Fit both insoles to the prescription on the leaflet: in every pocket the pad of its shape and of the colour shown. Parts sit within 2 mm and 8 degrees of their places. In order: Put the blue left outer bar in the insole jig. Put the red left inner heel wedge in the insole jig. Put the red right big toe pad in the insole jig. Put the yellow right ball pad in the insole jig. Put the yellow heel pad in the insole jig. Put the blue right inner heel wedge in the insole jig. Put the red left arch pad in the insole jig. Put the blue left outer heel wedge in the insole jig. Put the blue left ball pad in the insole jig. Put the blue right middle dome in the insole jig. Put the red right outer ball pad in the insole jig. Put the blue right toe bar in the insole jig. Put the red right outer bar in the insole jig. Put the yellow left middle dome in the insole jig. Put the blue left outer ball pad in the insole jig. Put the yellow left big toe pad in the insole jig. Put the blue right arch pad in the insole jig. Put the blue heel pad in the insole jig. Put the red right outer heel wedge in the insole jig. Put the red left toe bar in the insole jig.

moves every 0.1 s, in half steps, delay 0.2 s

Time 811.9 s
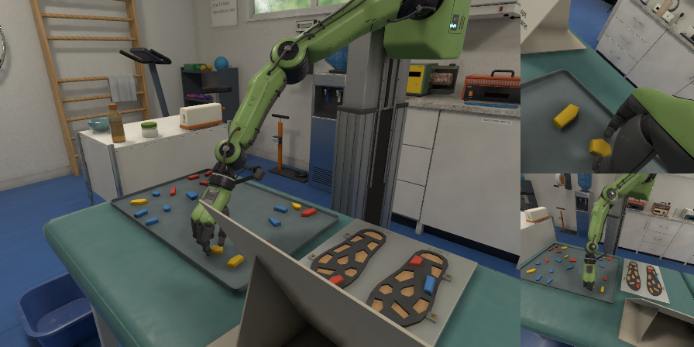C521 R471608413500600499450499414018t515524624i515569625m506544574r490540566e519508469

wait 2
Rt500504500i500497500
hold
Ri500497500
Rt500503500i500497500
Ri500497500
Rt500503500i500497500
Rt500503500i500497500
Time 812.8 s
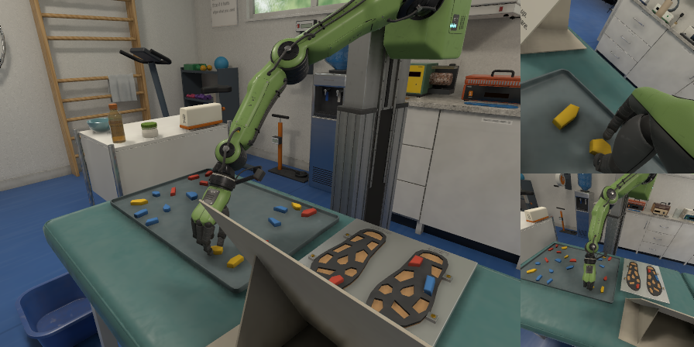C521 R471608413500600499450499414010t516529624i516565625m506544574r490540566e519508469

Ri500497500
Rt500499500i499500500
Rt500503499i500497499m500500499r500500499
Rt500507498i501493498m500500497r500500497
Rt500504499i501496499
R500498500m500500497r500500497
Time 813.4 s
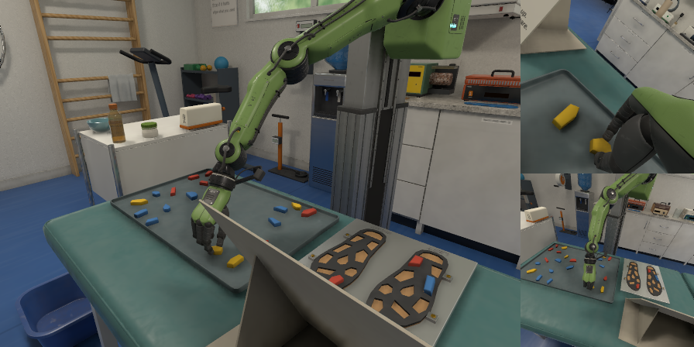C521 R471608413500600499450499414007t515531624i515562625m506544573r490540565e519508469

R500492500502500499500t500504499m500500497r500500497
R500484500i500496499m500500497
R500478500504500498500m500500497r500501498
R500472482502506504500m500500497r500501498
R500466448496514513500t501505499
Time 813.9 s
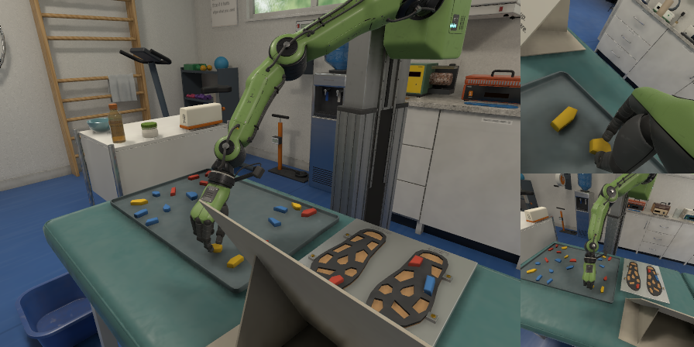C521 R471606413501600501450501414007t515531624i515562625m506544569r490540561e517504468

R507470431490520516500i501495499m500500498r500501498
R517476433486524516500
R526484442485526514500t501506499
R535486450484526513500i500494498m500500499
R543490457483526511500t501508498i501493498m500500498r500501499
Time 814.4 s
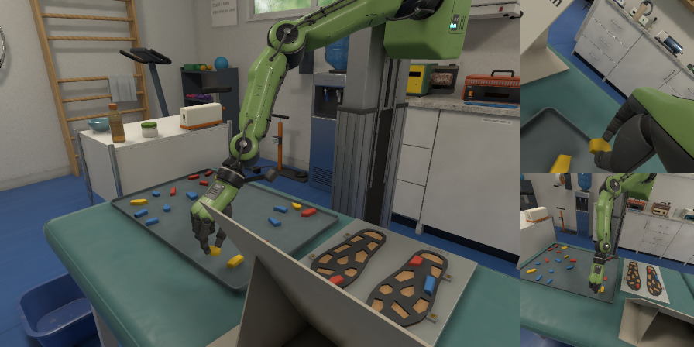C521 R474598397487599493435486425007t516531624i516562625m507544566r490542558e516498462

R548494462484528508500t500509498i501491498r500501498
R553498468483532506500t500510497i501491497m500501498
R561498473484534504500i501490497
R567498477485534501500t501511497i502489497
R573498480486536498500
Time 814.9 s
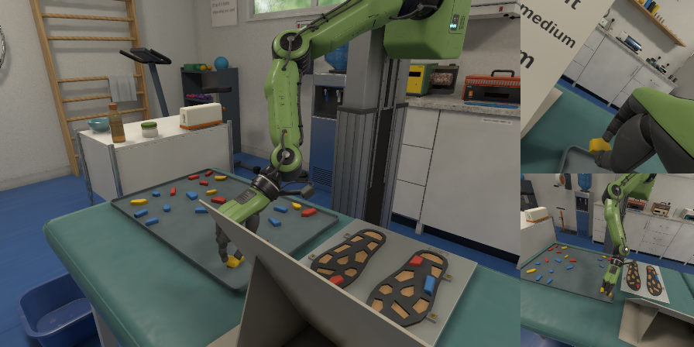C521 R487597387477596483418471450006t515532624i515561625m507545563r490543556e520506460

R579502484488538495500
R589504486489540492500
R596504486492542488500
R599504487494540488500
R600504489497538486500
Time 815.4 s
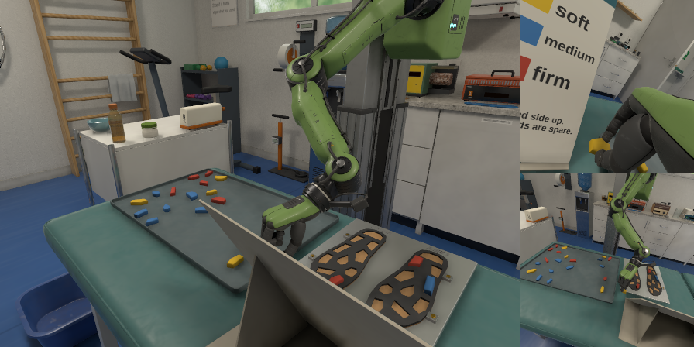C521 R511597382475595482405473487006t516533624i516561625m507545563r490543556e532521456

R602504488499536485500
R602502488499534485500
R600502489501532484500
R600502489502532483500
R599500487503530485500
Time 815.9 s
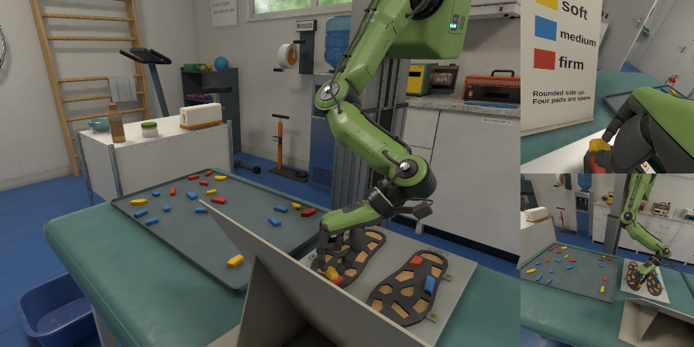C521 R539598379484598487403487521006t516533624i516561625m507545563r490543556e551533448

R601500486503528485500
R601500486505528484500
R602498488507530487500
R603498490507532487500
R593502493507528492500
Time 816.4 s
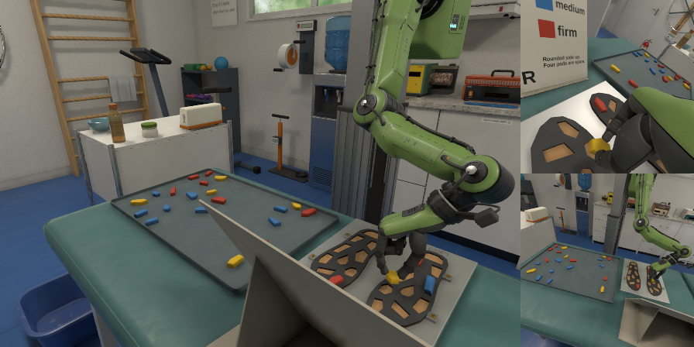C521 R567598376495600494412499547006t516533624i516561625m507545563r490543556e573536436

R572502497506524495500
R546502499505516497500
R521502501
hold
hold
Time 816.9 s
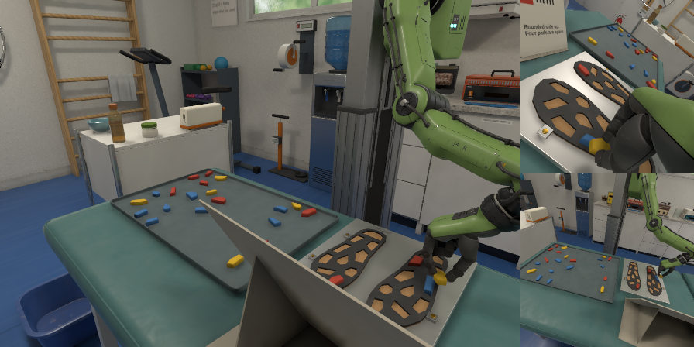C521 R584599375499600500422499563006t516533624i516561625m507545563r490543556e588532428

hold
B500500495
B500500481
B500500463
R496500500 B500500449
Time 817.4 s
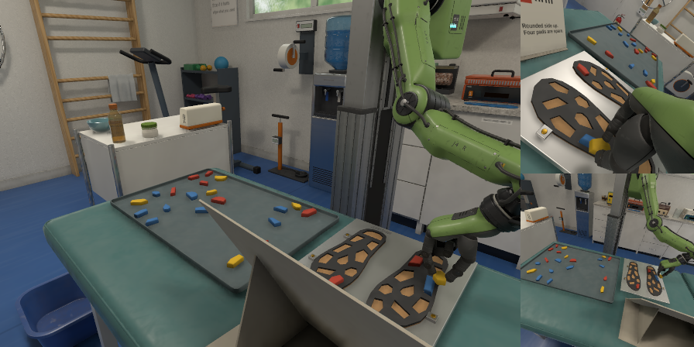C521 R581599376499600500424500565006t516533624i516561625m507545563r490543556e586532429

B500500443
B500500445
B500500457
Rt502511497 B500500475
hold
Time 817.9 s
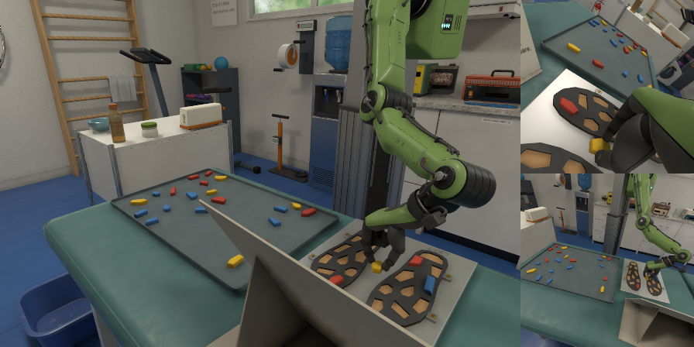C521 R553599386499600500437500578006t516533624i516561625m507545563r490543556e568532437

R504498500
hold
hold
hold
R480514508509504500500
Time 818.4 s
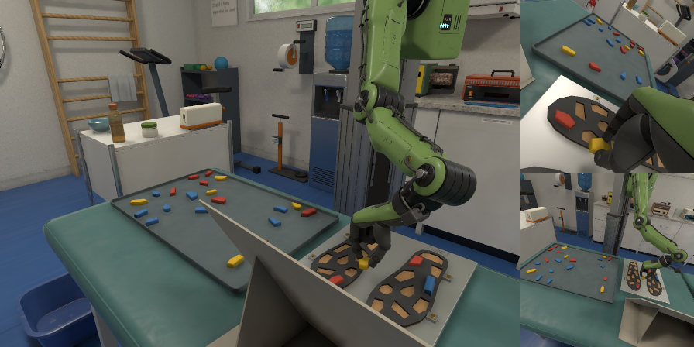C521 R552598387499600500438500579006t516533624i516562625m507545563r490543556e567532438

R461526516517510498500
R470524511513508498500
R488516504504502498500
R499510503
R501506502
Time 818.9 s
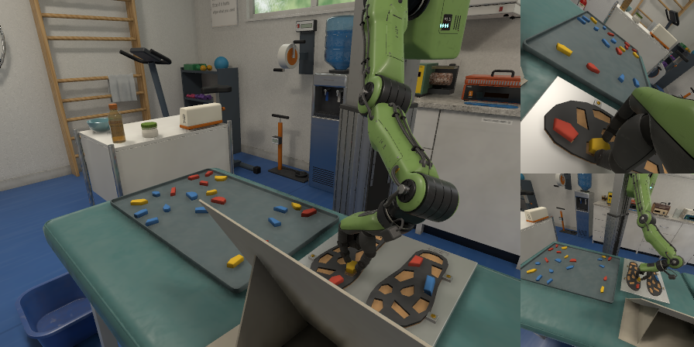C521 R546604389501600508442494581006t516533624i516562625m507545563r490543556e568527431

R502506499500500500500
R502506499499500498500
R500504500
hold
Rt501508498i501490497
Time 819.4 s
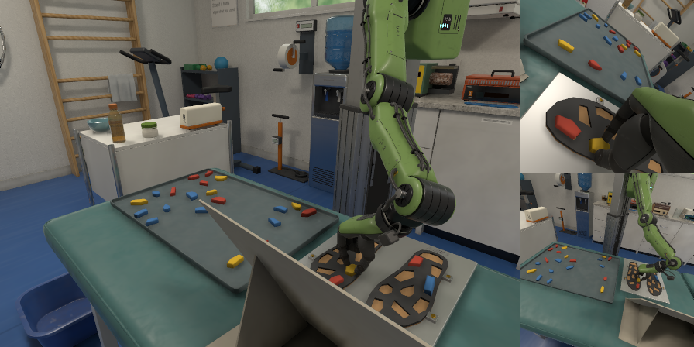C521 R546605389502600507442495581006t516533624i516562625m507545563r490543556e569526431

hold
hold
Rt501508498i501492498m500499501
Rt501507498i501494498m500499502r500499502
R498502501
Ri501493498m500500503r500499502
